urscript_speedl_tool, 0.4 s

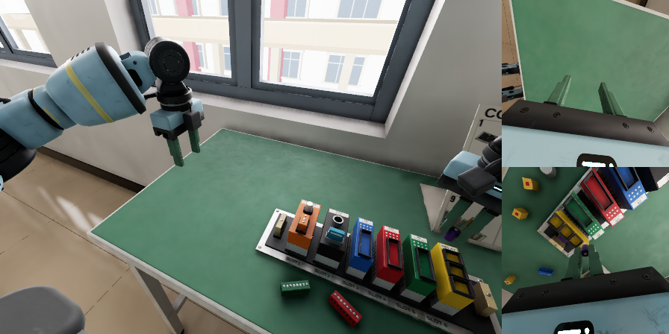R 343 299 224, 0 100 -1, -58 1 81, 13. L -153 288 435, 0 100 1, 43 -1 90, 53. Base. Camera 436, 0 60 80, 100 0 0

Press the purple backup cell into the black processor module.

speedl(in_tool([0.136, 0.192, -0.008, 0.00, -0.01, -0.66]), a=5) # right
rq_move(255) # right
speedl(in_tool([0.000, 0.000, 0.000, 0.00, 0.00, 0.00]), a=5) # left
rq_move(132) # left
set_base([0.000, 0.000, 0.000])
